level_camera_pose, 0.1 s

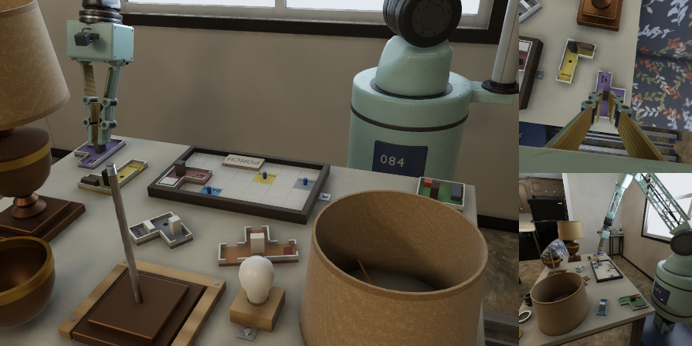R -379 442 972, -11 95 -31, -94 -1 33, 13. Camera 492, -2 50 87, 100 3 0
R405610493489595469406499533013

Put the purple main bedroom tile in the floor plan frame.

R405610493489595469406499533000
